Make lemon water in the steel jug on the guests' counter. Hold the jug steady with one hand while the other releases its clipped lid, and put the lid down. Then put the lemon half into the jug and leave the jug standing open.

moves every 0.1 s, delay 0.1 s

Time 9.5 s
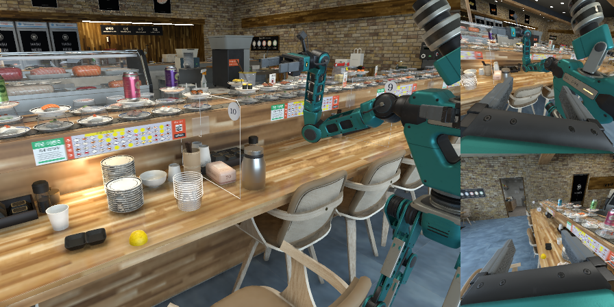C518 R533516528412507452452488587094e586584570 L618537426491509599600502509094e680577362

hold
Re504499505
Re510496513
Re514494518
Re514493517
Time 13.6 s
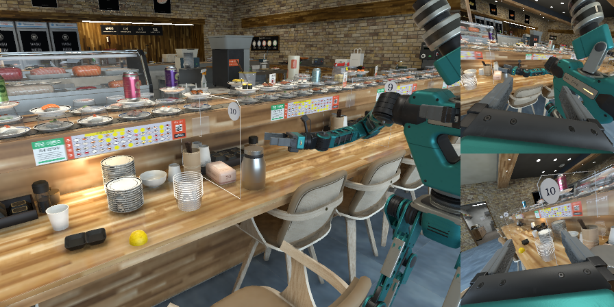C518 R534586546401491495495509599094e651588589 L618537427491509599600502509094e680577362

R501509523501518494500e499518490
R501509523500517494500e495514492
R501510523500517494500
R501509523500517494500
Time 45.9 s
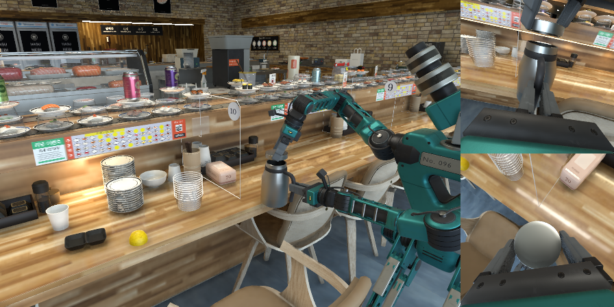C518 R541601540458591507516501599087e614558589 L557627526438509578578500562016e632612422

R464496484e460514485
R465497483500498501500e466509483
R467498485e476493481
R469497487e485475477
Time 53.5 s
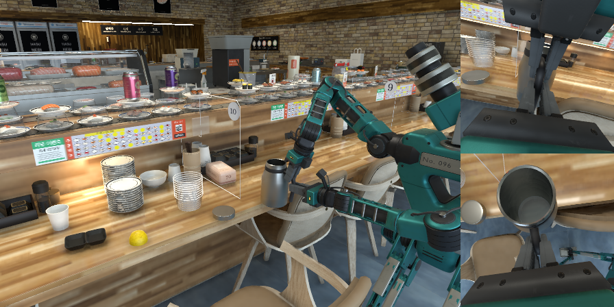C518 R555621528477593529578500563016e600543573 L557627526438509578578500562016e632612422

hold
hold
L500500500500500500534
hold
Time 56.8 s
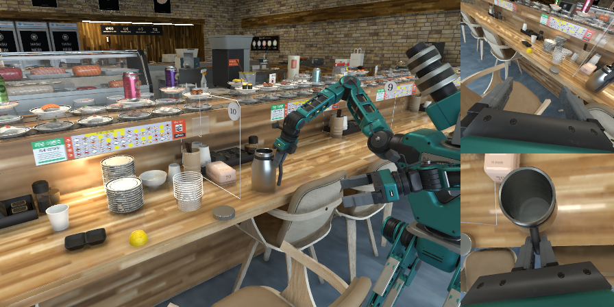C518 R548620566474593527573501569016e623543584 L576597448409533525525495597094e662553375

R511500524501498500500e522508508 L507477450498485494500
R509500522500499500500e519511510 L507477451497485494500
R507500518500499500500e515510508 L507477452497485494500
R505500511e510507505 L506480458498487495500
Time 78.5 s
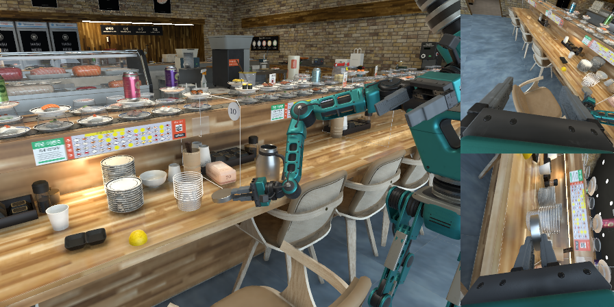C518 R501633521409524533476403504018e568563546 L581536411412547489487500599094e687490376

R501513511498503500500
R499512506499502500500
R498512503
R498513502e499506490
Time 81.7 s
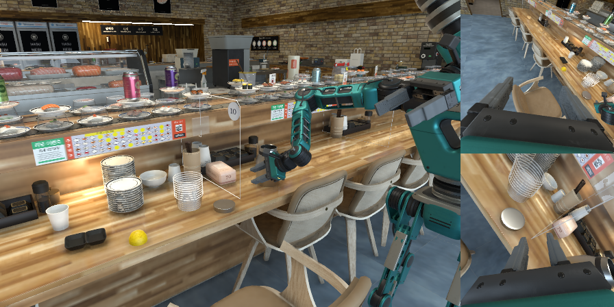C518 R521619533432555549499433574039e577552567 L581536411412547489487500599094e687491376

R519494520489512504500
R520494520489512504500
R519494519489513504500
R519494519489513505500
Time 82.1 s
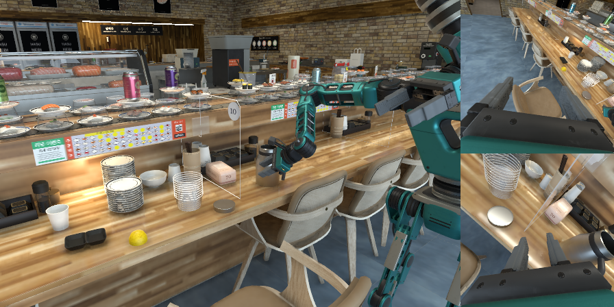C518 R530616542438559551518447583039e583548575 L581536411412547489487500599094e687491376

R519494520489513505500
R519494520488512504500
R519494519488512504500
R519493519489513504500
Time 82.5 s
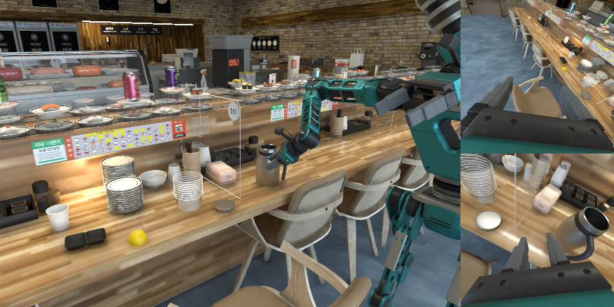C518 R539613550443564552538464585039e591543583 L581536411412547489487500599094e687491376

R519494519489513504500
R519494519489512505500e528492516
R520494520489512504500
R520495520489512504500
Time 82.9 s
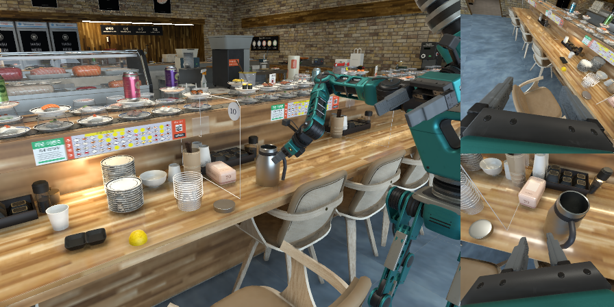C518 R547610559449569551556482581039e603538590 L581536411412547489487500599094e687491376

R520498523490511504500
R520502525491509503500
R517505523495506502500
R512506518498503501500e520495504
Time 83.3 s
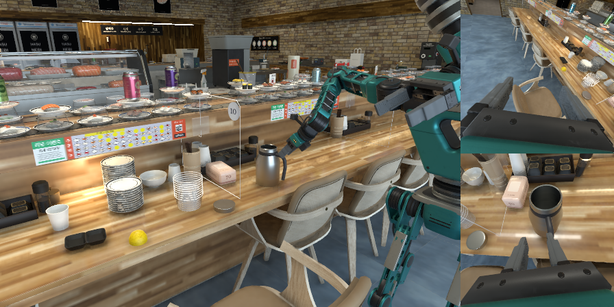C518 R556609569453574548570498572039e618533596 L581536411412547489487500599094e687491376

R506505510
hold
hold
hold
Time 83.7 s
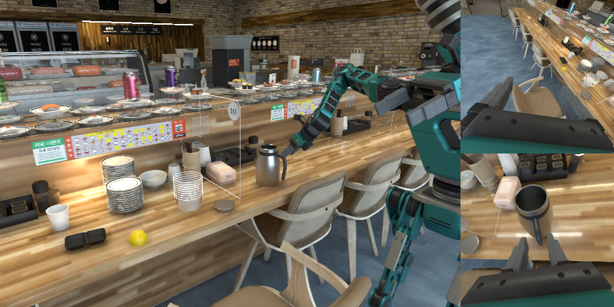C518 R560611574453574548572500570039e624531597 L581536411412547489487500599094e687491376

R496507504500499500500
R493514509
R492516510
R492514508
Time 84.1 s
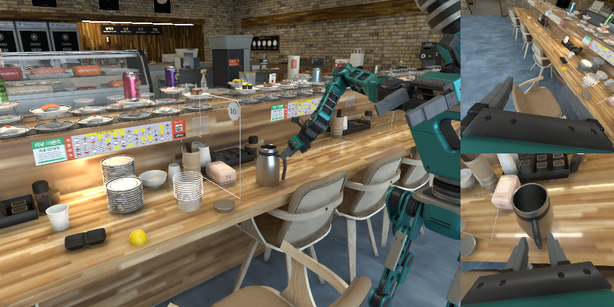C518 R558615576453574547571500570039e622532597 L581536411412547489487500599094e687491376

R492512507
R493510507
R496507504
hold
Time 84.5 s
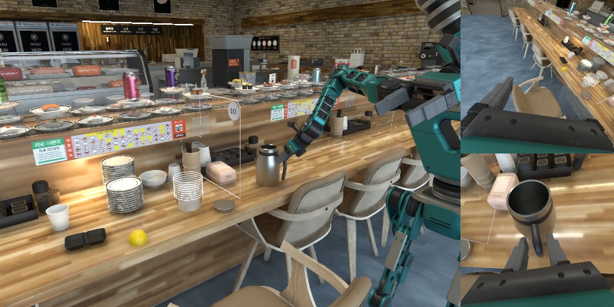C518 R554620580453574547571500570039e619533596 L581536411412547489487500599094e687491376

hold
R500499500500500500462
hold
hold
hold
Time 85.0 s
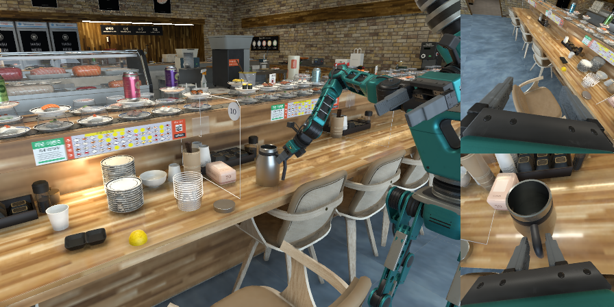C518 R554620579453574547571500570029e619533596 L581536411412547489487500599094e687491376

hold
hold
R501500500500500500500
hold
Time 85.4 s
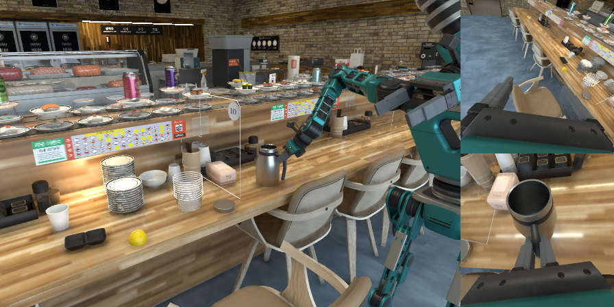C518 R554620579453574547571500571016e618533596 L581536411412547489487500599094e687491376

hold
R507500504
R513500508e514498503
R517501511
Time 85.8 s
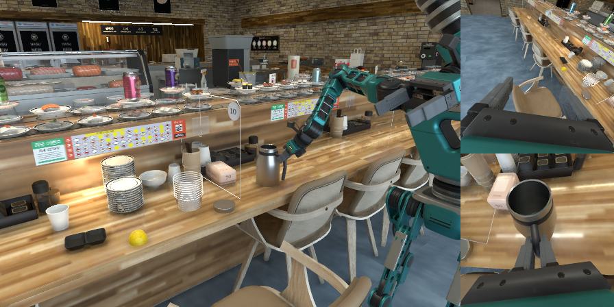C518 R555620580452574547570500571016e620532596 L581536411412547489487500599094e687491376

R516501511
R516501511
R516501511
R517501511
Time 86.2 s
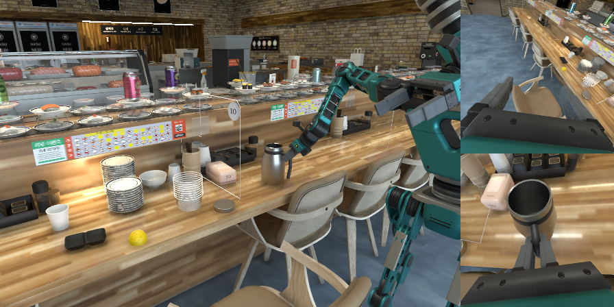C518 R562620584452574547570501571016e626530597 L581536411412547489487500599094e687490376

R517501511
R516501511e517495501
R515501510
R513501509
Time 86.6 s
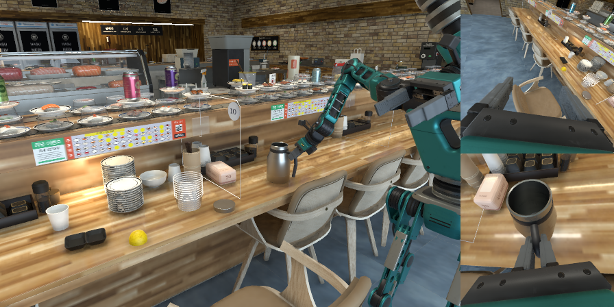C518 R569620588452574547570501571016e633527597 L581536411412547489487500599094e687490376

R511501507
R507501505
hold
hold
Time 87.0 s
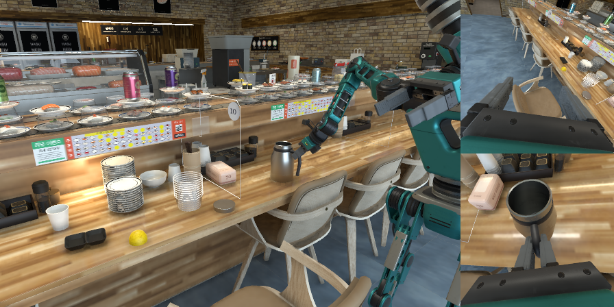C518 R573620591452574547570500571016e637525597 L581536411412547489487500599094e687490376

R500500500500500500500
hold
hold
hold
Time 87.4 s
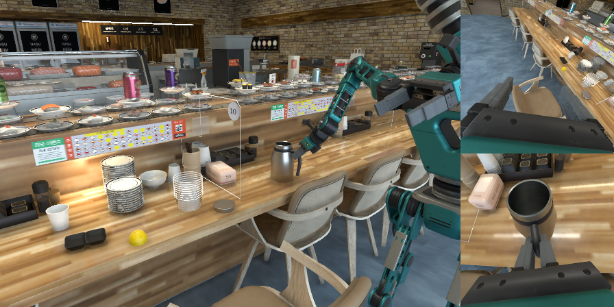C518 R573620591452574547570500571016e637525597 L581536411412547489487500599094e687490376

R500500500500500500500
hold
hold
hold
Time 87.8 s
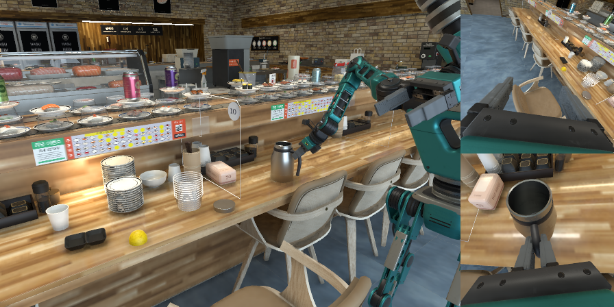C518 R573620591452574547570500572016e637525597 L581536411412547489487500599094e687490376

R500500500500500500529
hold
hold
hold
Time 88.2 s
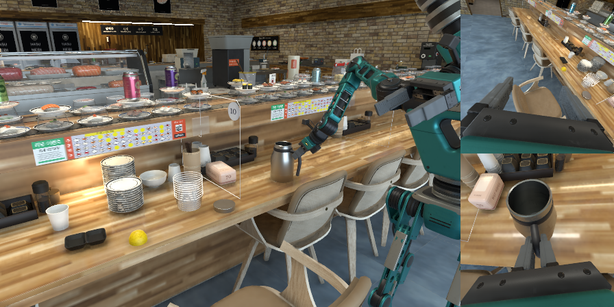C518 R573620591452574547570500572016e637525597 L581536411412547489487500599094e687490376

hold
hold
hold
hold
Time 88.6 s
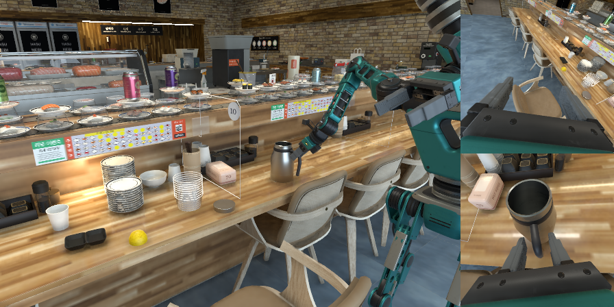C518 R573620591452574547570500572045e637525597 L581536411412547489487500599094e687490376

hold
R501492499500501500500
R503480498
R502471497
R499468495500500500540e517481494
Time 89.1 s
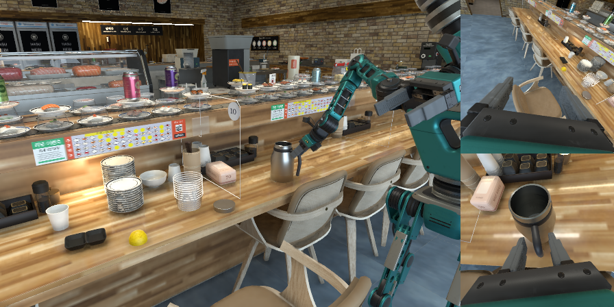C518 R574616591452574547571500571045e639522596 L581536411412547489487500599094e687490376

R488470492500501501540
R473475489501501503540
R461482486501500504540
R454486485501501504533e467515505
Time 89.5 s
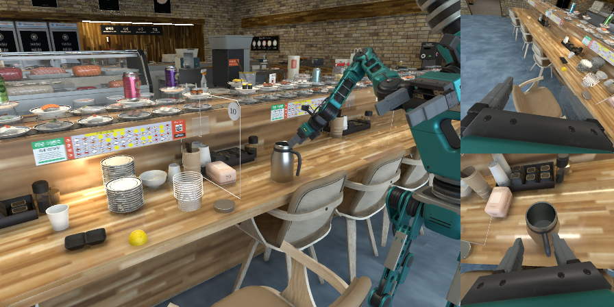C518 R568603587451573548571501570062e641516595 L581536411412547489487500599094e687490376

R450490487501501504500e462520503
R448495491501501505500e462519501
R449503498501501506500
R450510506501501506500
